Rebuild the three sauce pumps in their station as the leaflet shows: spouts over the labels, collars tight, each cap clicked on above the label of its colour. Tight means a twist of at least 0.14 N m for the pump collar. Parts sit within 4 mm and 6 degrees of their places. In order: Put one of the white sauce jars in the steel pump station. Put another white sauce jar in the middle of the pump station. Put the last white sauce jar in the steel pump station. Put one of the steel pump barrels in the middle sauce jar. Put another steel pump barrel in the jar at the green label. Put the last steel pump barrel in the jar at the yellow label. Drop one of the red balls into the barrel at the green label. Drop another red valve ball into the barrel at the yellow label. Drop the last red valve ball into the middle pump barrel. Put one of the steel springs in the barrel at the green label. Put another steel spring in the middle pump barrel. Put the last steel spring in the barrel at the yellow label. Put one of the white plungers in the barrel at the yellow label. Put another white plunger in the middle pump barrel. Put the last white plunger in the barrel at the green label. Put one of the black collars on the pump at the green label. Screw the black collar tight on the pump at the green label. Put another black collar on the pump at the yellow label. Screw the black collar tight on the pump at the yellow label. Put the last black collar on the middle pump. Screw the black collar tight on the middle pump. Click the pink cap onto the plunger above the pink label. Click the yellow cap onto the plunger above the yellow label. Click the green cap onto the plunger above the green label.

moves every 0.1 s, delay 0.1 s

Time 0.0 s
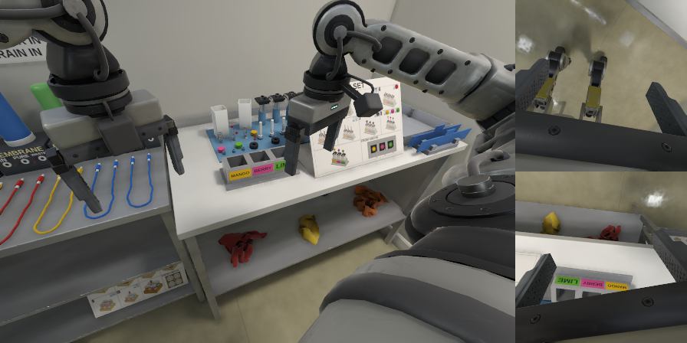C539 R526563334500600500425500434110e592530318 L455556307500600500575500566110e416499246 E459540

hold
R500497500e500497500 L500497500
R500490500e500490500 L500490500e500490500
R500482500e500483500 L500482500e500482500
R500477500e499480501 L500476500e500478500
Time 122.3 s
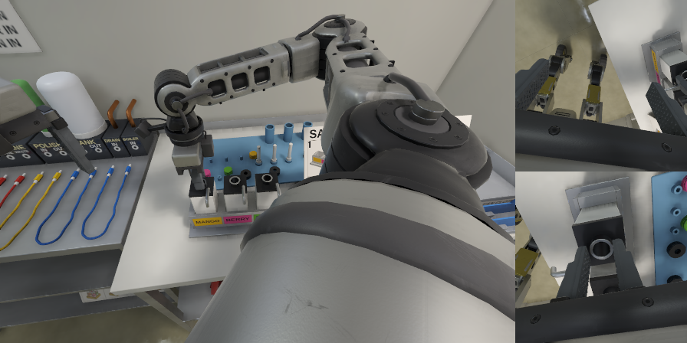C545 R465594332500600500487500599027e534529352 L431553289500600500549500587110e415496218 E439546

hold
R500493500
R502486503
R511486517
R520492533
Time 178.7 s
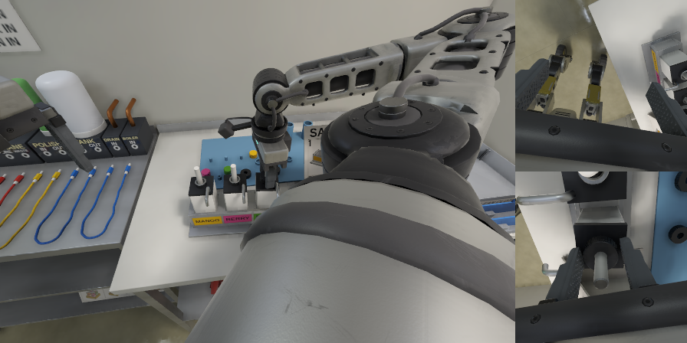C545 R505595336500600500476500597042e575524332 L431552289500600500549500587110e415496218 E439546

R500500500500501500485
hold
hold
hold
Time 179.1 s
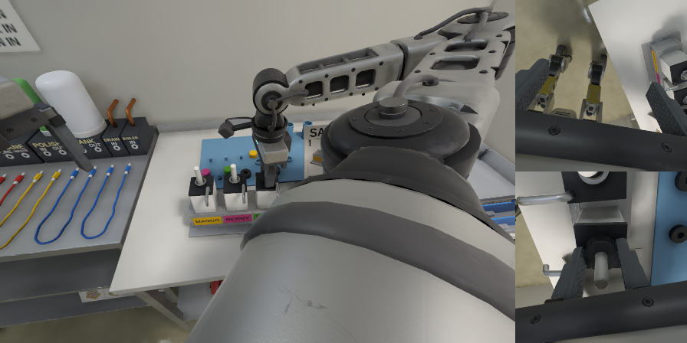C545 R505595336500600500477500597035e575524332 L431552289500600500549500587110e415496218 E439546

R500500500500503500500
R500500500500521500490
R500500500500541500500e500503500
R500500500500551500500
R500500500500552500500
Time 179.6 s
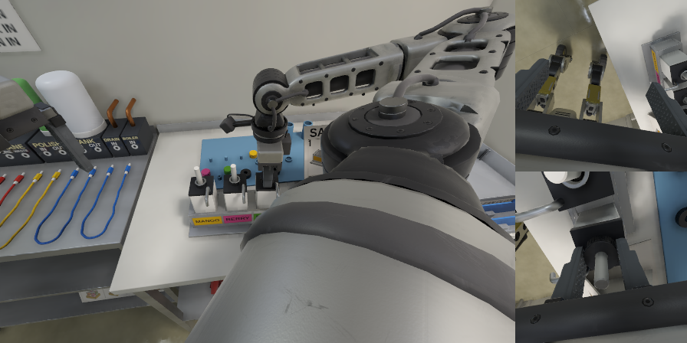C545 R505595336500600500507500600034e575524332 L431552289500600500549500587110e415496218 E439546

R500500500500552501500
R500500500500552501500e502503498
R500500500500552500500
R500500500500552500500
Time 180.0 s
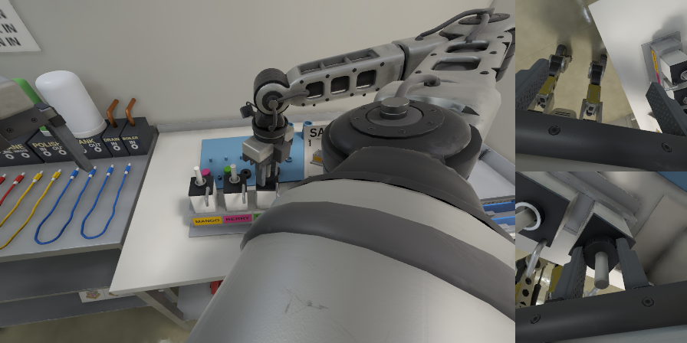C545 R505595336500600500567500574034e576524332 L431552289500600500549500587110e415496218 E439546

R500500500500553500500
R500500500500549500500
R499500500500531500500
hold
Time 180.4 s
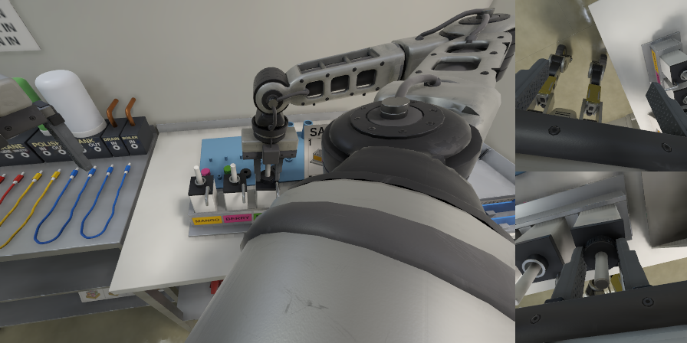C545 R505595336500600500600500499034e575524332 L431552289500600500549500587110e415496218 E439546

hold
hold
R500500499500500501510
R500500499500500501508
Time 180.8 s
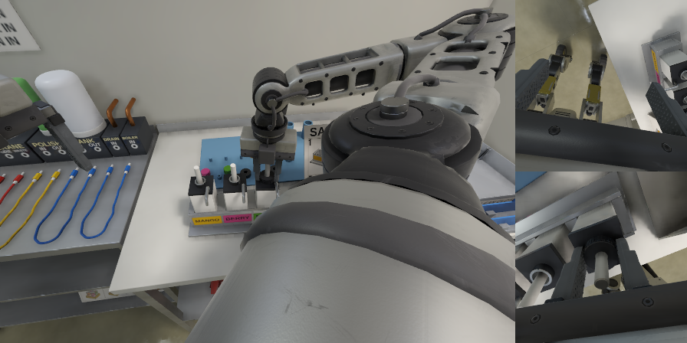C545 R505595336500600500599500489034e575524332 L431552289500600500549500587110e415496218 E439546

R500500500
hold
R500500500500489500500e500504500
R500500500500469500500
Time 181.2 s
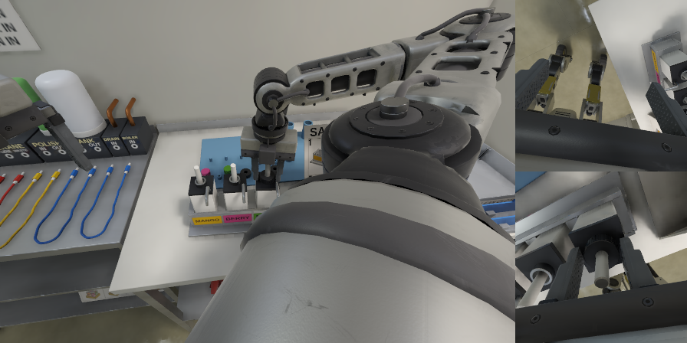C545 R505595336499600500600501490042e575524332 L431552289500600500549500587110e415496218 E439546

R500500500500454500500
R500501500500448499500
R500500500500447500500
R500500500500448500500e500501500
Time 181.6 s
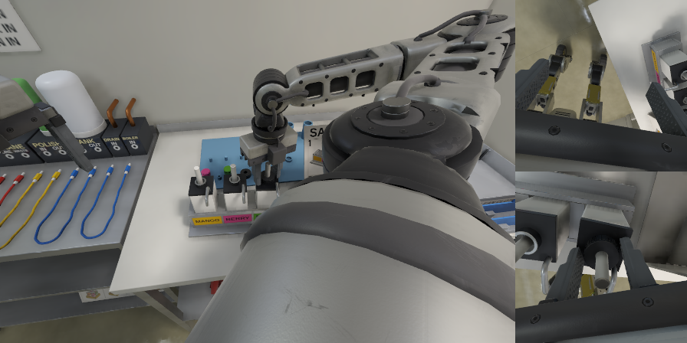C545 R505595336500600500584500554042e575524332 L431552289500600500549500587110e415496218 E439546

R500500500500448500500
R500500500500448500500
R500500500500448500500
R500500500500448500500e500501500
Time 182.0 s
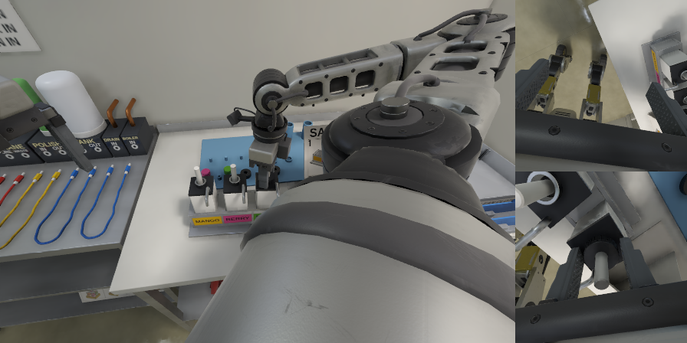C545 R505595336500600500523500597042e575524332 L431552289500600500549500587110e415496218 E439546

R500500500500459500500
R500500500500479500500
hold
hold
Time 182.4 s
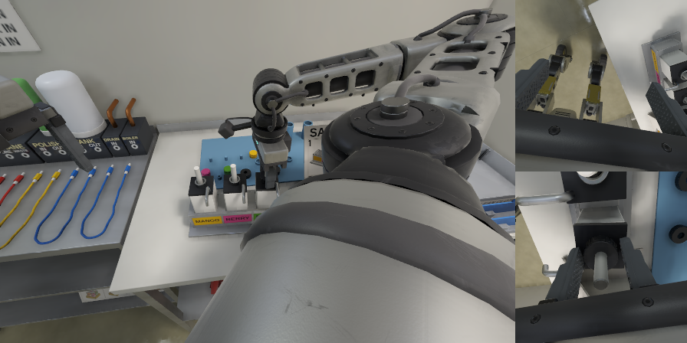C545 R505595336500600500476500597042e575524332 L431552289500600500549500587110e415496218 E439546

R500500500500501500485
hold
R500500500500500500500
hold
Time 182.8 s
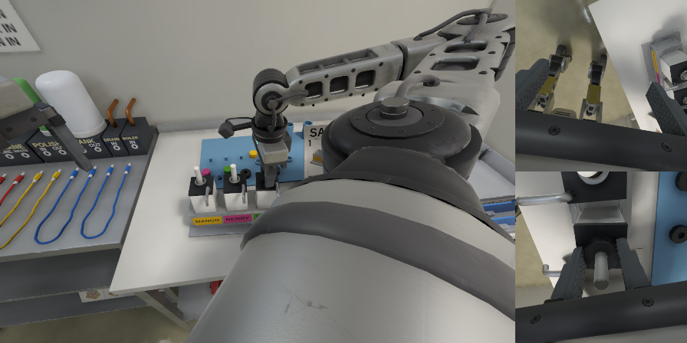C545 R505595336500600500477500597035e575524332 L431552289500600500549500587110e415496218 E439546

R500500500500503500500
R500500500500521500500
R500500500500541500490
R500500500500551500500
R500500500500552500500e500503500
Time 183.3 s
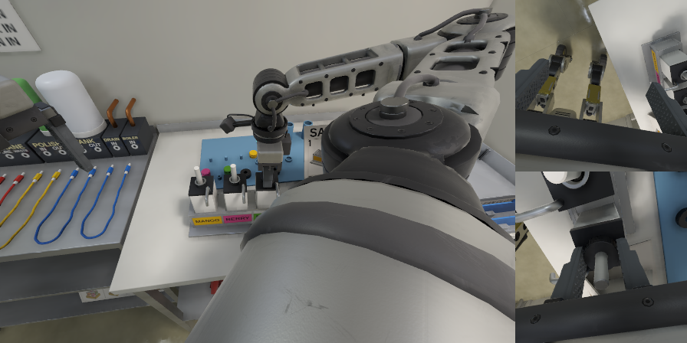C545 R505595336500600500506500600035e575524332 L431552289500600500549500587110e415496218 E439546

R500500500500552500500
R500500500500552500500
R500500500500552500500
R500500500500553500500e502504499
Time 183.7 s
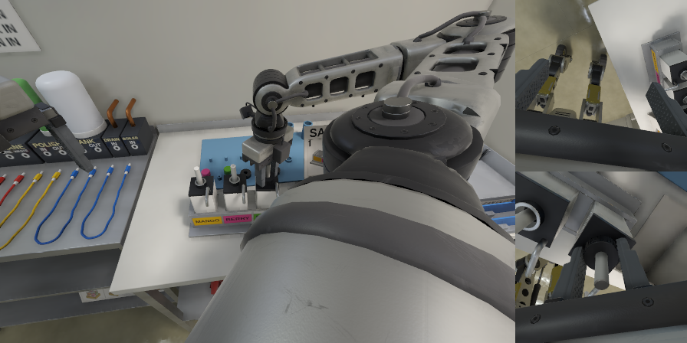C545 R505596336500600500574500567035e575525332 L431552289500600500549500587110e415496218 E439546

R500500500500553500500
R500500500500549500500
R500500499500531500500
hold
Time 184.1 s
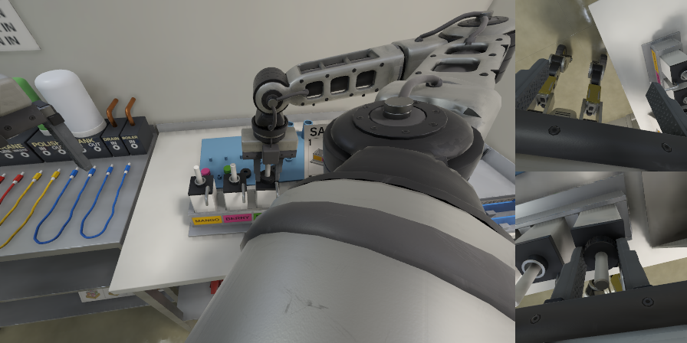C546 R505595336500600500600500498035e575525332 L431552289500600500549500587110e415495218 E439546

hold
R499500500500500500500
hold
hold
R500500500500500500510
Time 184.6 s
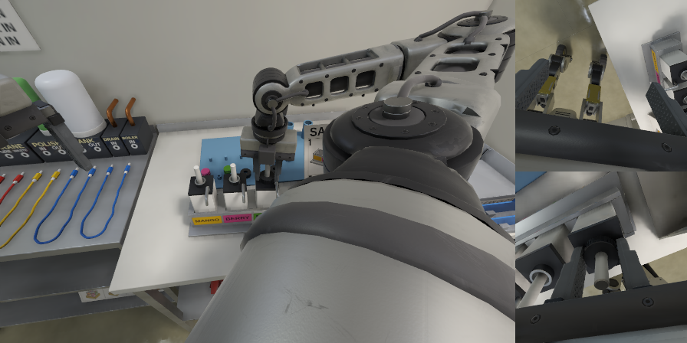C545 R505595336500600500599500488035e575525332 L431552289500600500549500587110e415495218 E439546

R500500500500500500507
R500500500500496500500
R500500500500479500500
R500500500500460500500
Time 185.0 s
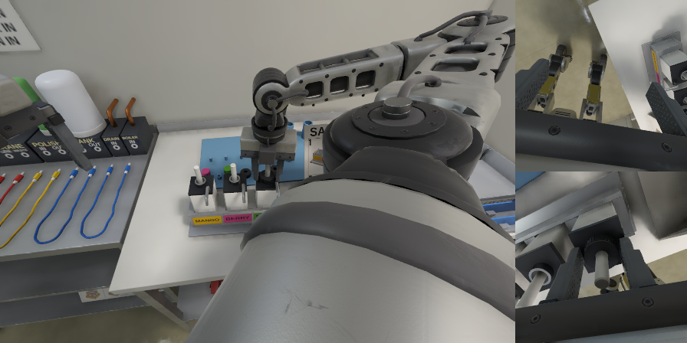C545 R505595336500600500600500494042e575525332 L431552289500600500549500587110e415495218 E439546

R500500500500450500500
R500500500500448500500e500501500
R500500500500447500500
R500500500500447500500
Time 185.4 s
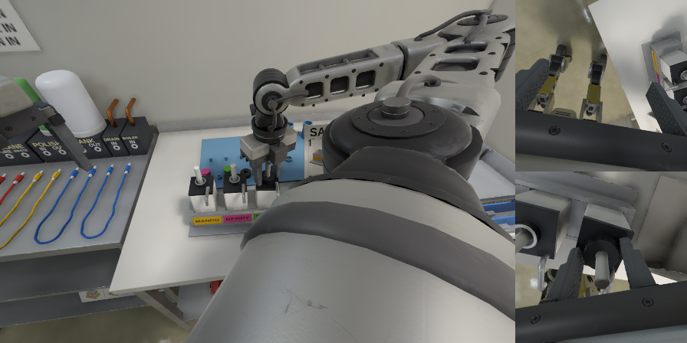C545 R505595336500600500579500562042e575525332 L431552289500600500549500587110e415496218 E439546

R500500500500448500500
R500500500500448500500e502502499
R501500500500448500500
R500500500500451500500
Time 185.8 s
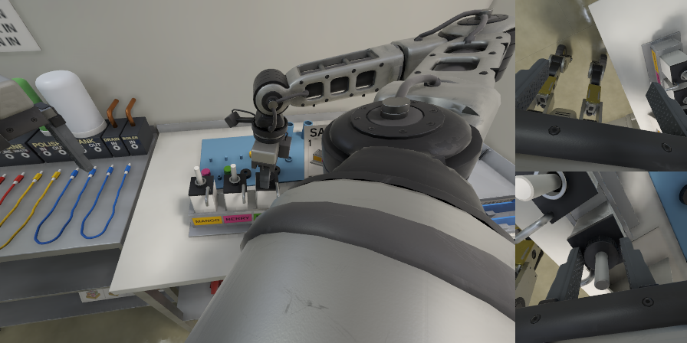C545 R505595336500600500513500599042e575524332 L431552289500600500549500587110e415496218 E439546

R500500500500469500500
R500500500
hold
R500500500500500500500
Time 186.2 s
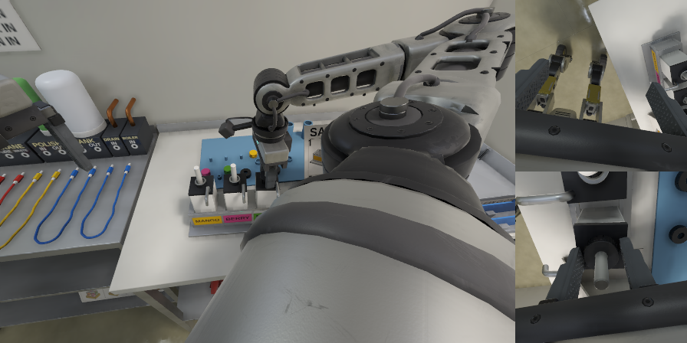C545 R505595336500600500477500597042e575524332 L431552289500600500549500587110e415496218 E439546

hold
R500500500500500500485
hold
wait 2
R500500500500504500500
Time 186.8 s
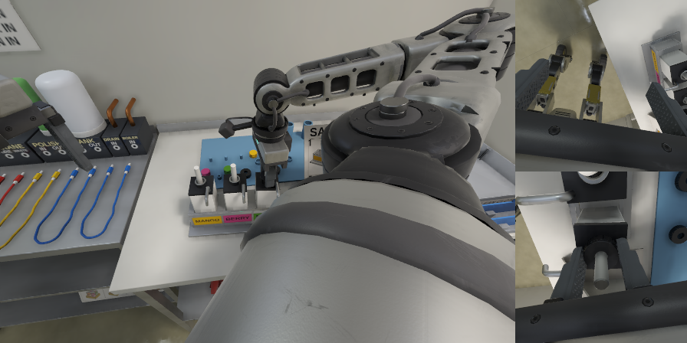C545 R505595336500600500476500597035e575524332 L431552289500600500549500587110e415496218 E439546

R500500500500521500500
R500500500500540500500
R500500500500550500500
R500500500500552500500e501504500
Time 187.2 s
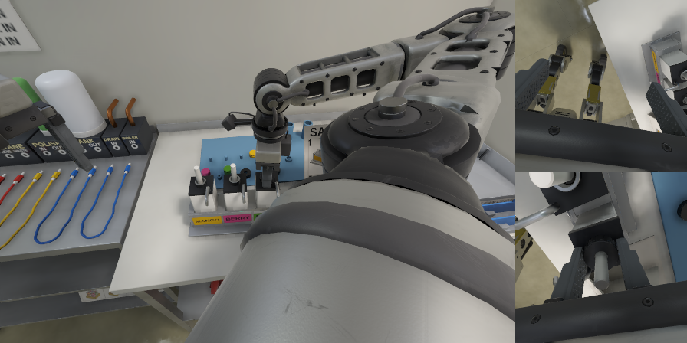C545 R505595336500600500516500599035e575524332 L431552289500600500549500587110e415496218 E439546

R500500500500553500500
R500500500500553500500
R500500500500552500500
R500500500500552500500
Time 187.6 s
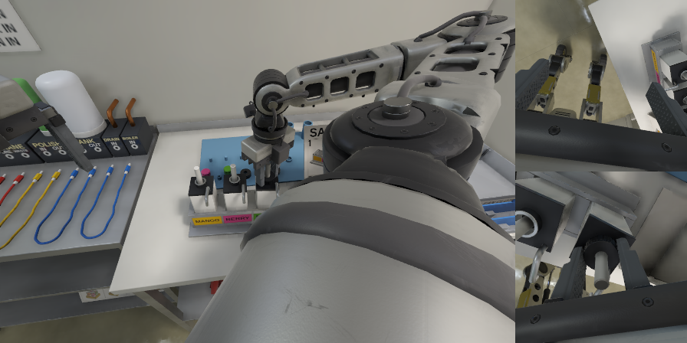C545 R505595336500600500580500560035e575525332 L431552289500600500549500587110e415496218 E439546

R500500500500552501500
R500500500500549501500e500503499
R499500500500531500500
R499500500500512500500
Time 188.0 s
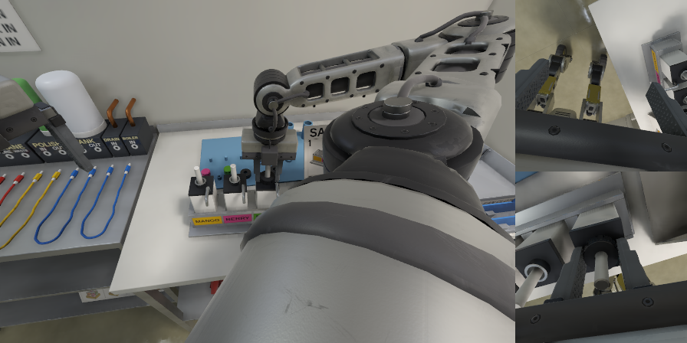C545 R505595336500600500600500499035e576525332 L431552289500600500549500587110e415496218 E439546

hold
hold
R500500500500500501510
R500500500500500501507
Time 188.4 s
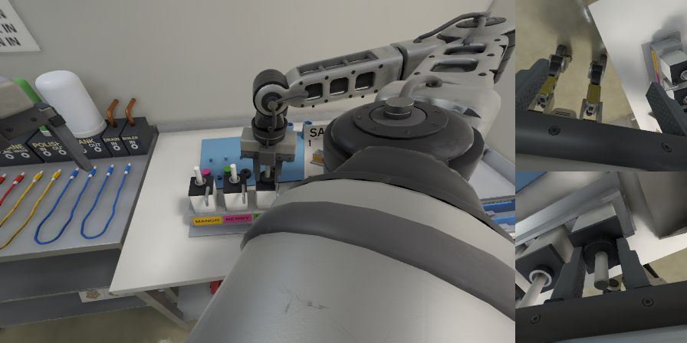C545 R505595336500600500599500488035e575525332 L431552289500600500549500587110e415496218 E439546

hold
hold
R500500500500496500500
R500500500500478500500
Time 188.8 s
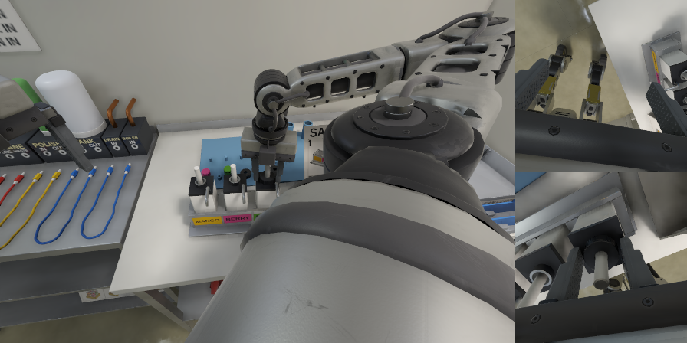C545 R505595336499600500599501489042e576525332 L431552289500600500549500587110e415496218 E439546

R500500500500459499500
R500500500500450499500
R500500500500448500500e499501500
R500500500500448500500
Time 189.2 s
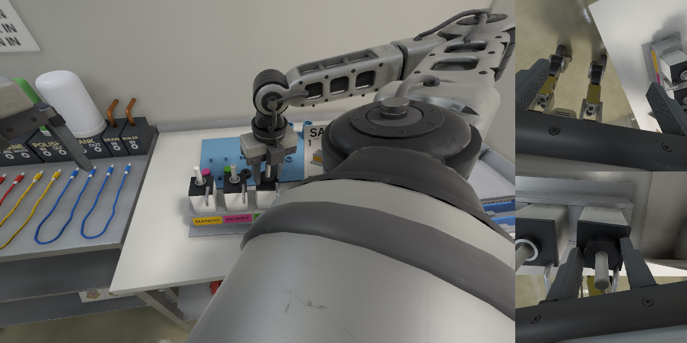C545 R505595336500600500589500546042e575524332 L431552289500600500549500587110e415496218 E439546

R500500500500448500500
R500500500500448500500
R500500500500448500500e500500500
R500500500500448500500
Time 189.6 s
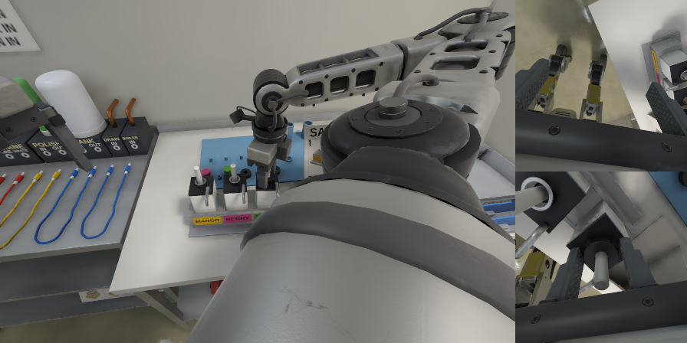C545 R505595336500600500532500595042e575524332 L431552289500600500549500587110e415496218 E439546

R500500500500451500500
R500500500500469500500
R500500500500488500500
hold
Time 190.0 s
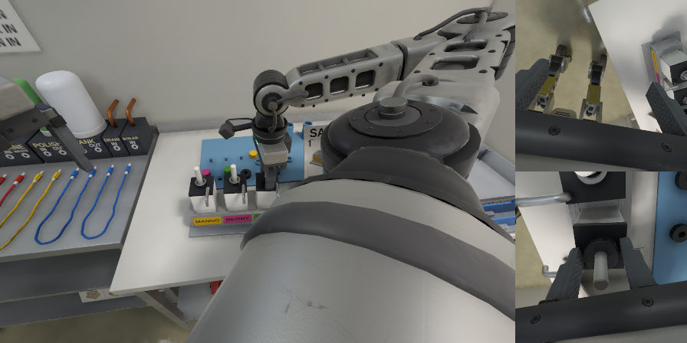C545 R505596336500600500477500597042e575524332 L431552289500600500549500587110e415496218 E439546

R500500500
R500500500500501500485
hold
hold
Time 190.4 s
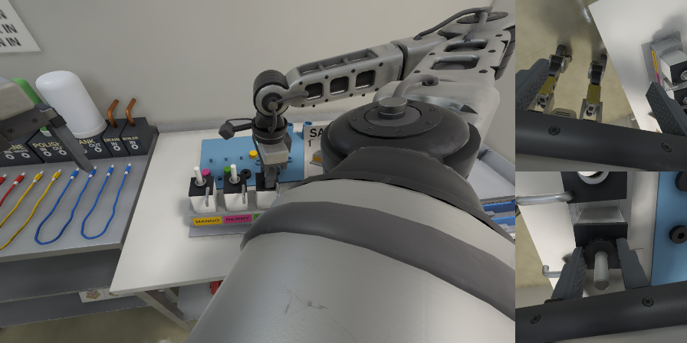C545 R505596336500600500477500597035e575524332 L431552289500600500549500587110e415496218 E439546

hold
R500500500500503500500
R500500500500521500490e502505499
R500500500500541500500
R500500500500550500500
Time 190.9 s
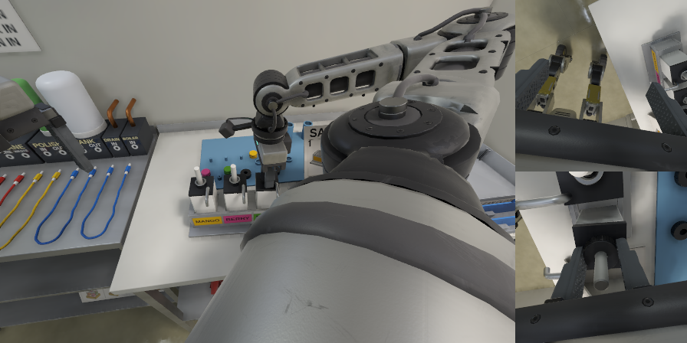C545 R505595336500600500489500599034e575524332 L431552289500600500549500587110e415496218 E439546

R500500500500552500500
R500500500500552500500
R500500500500552500500
R500500500500553500500e501503500
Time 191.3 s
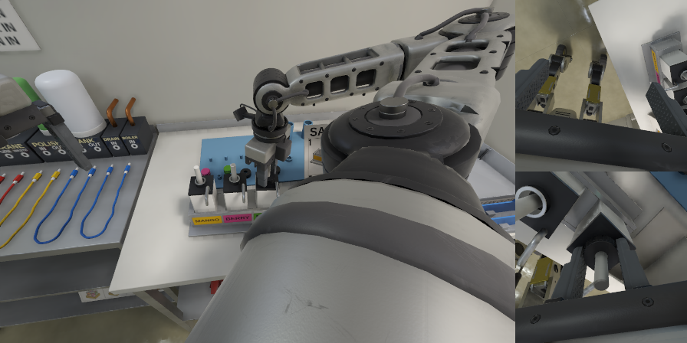C545 R505595336500600500560500580034e575524332 L431552289500600500549500587110e415495218 E439546

R500500500500553500500
R499500500500552501500
R499500500500549501500
R500500500500532500500
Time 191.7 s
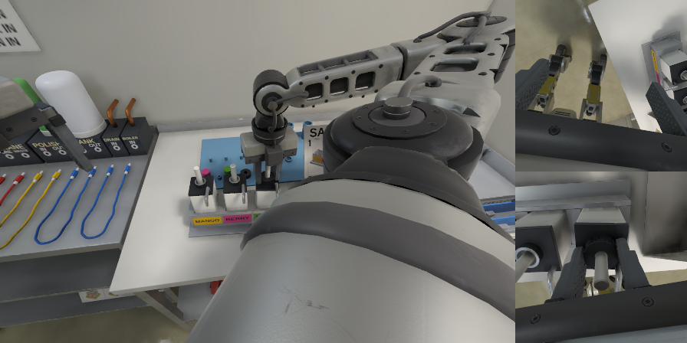C545 R505596336500600500599500517035e575525332 L431552289500600500549500587110e415496218 E439546

R500500499500514500500
hold
R499500500
R499500500499501500500
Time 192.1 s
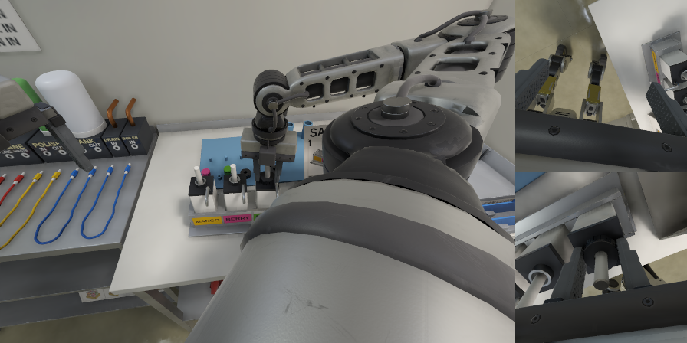C545 R505596336500600501599500489035e575524332 L431552289500600500549500587110e415496218 E439546

R499500500499506500500
R500500500500511500500
hold
hold
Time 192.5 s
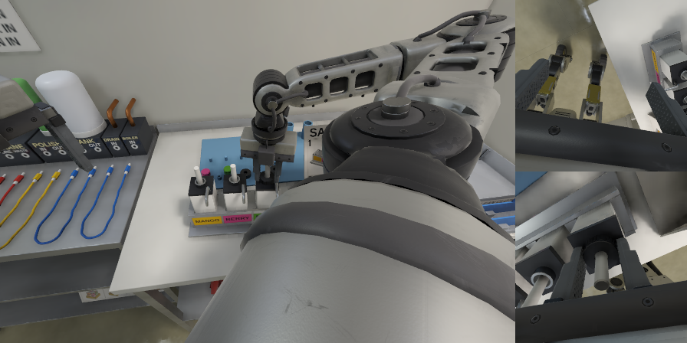C545 R505596336500600500598500482035e575524332 L431552289500600500549500587110e415496218 E439546

R499500500500501500500
hold
hold
R500500500500501501513
hold
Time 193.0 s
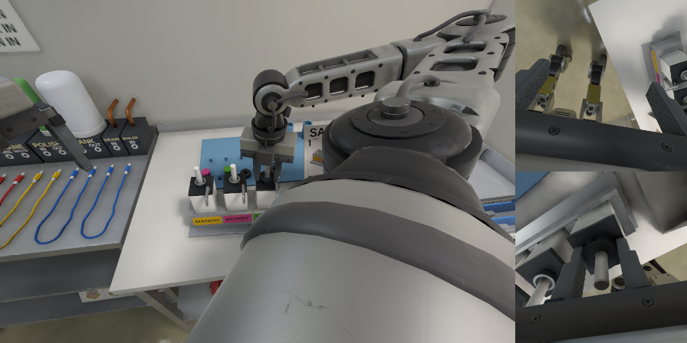C545 R505596336500600500598500479035e575524332 L431552289500600500549500587110e415496218 E439546

hold
hold
R500500500
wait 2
R500493500
R499486502500499500500e503504498
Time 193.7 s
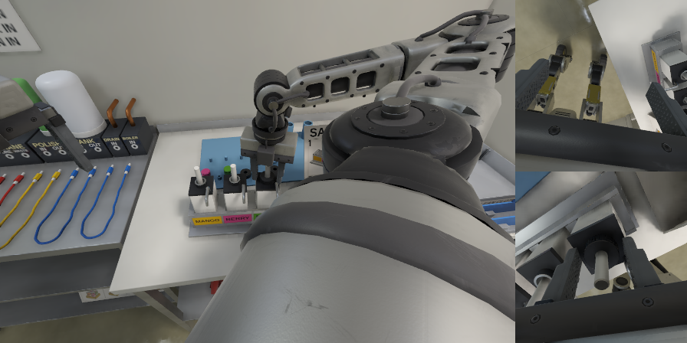C545 R505596336499600500598501478048e575524332 L431552289500600500549500587110e415496218 E439546

R495485510500492500500
R490489520500485499500
R483500533500483499500
R480511542500484500500
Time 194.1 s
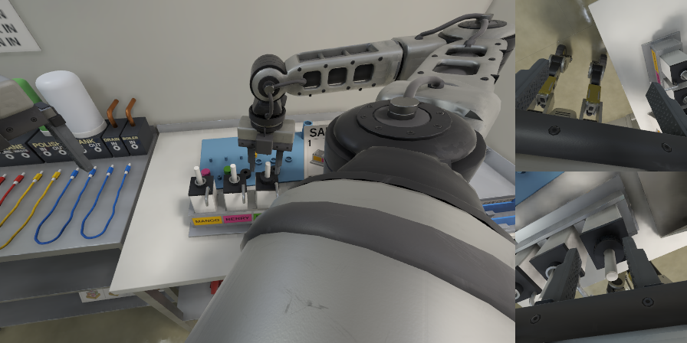C545 R503590340500600500599500489048e574526333 L431552289500600500549500587110e415496218 E439546

R486517545500483500500
R496519544500482500500
R511520541501482500500
R524520537501482501500
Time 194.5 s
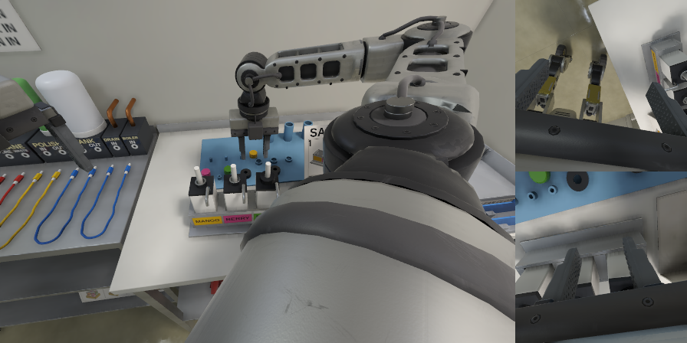C546 R497595356500600499599500511048e566528340 L431552289500600500549500587110e415496218 E439546

R532523532501481500500
R531527526501481500500
R525535519500482500500
R519541513500482500500
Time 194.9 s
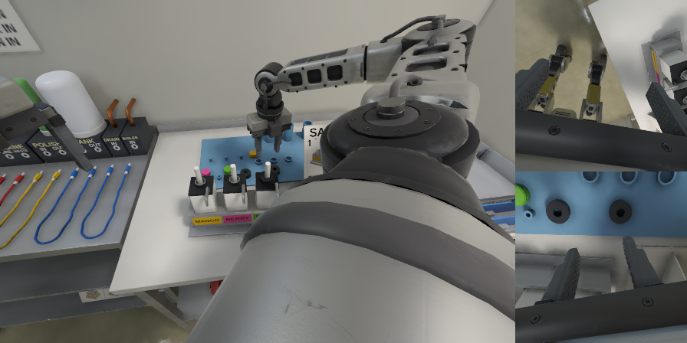C545 R508606372500600500591500541048e567527339 L431552289500600500549500587110e415496218 E439546

R511539508501485500500
R504531503501489500500
R501517501
R500506500500498500500
